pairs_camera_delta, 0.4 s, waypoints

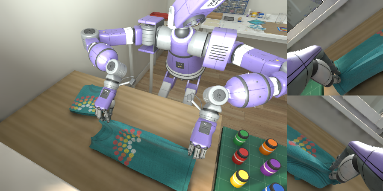R -158 102 707, -7 83 55, -42 48 -77, 0, tips 16 36 125, 22 52 126, 2 50 126, -12 47 122. L 178 208 588, -6 83 56, 43 -48 76, 0, tips 15 -37 125, 21 -51 126, 3 -51 125, -13 -47 122. Base. Camera 1404, -1 -74 -67

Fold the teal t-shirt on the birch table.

R: position x=+7 y=+3 z=+26 rotation rx=-2.3 ry=-0.6 rz=+0.7 grip=-1 thumb thumb_x=+4 thumb_y=+37 thumb_z=-18 index index_x=-3 index_y=-22 index_z=-11 middle middle_x=+3 middle_y=-10 middle_z=-6 ring ring_x=+0 ring_y=+1 ring_z=+0 | L: position x=+8 y=+3 z=+24 rotation rx=-2.8 ry=-0.9 rz=+1.1 thumb thumb_x=+4 thumb_y=-35 thumb_z=-18 index index_x=-2 index_y=+23 index_z=-11 middle middle_x=+2 middle_y=+10 middle_z=-5 ring ring_x=+0 ring_y=-1 ring_z=+0 | base forward=+0 left=+0 turn_left=+0.0
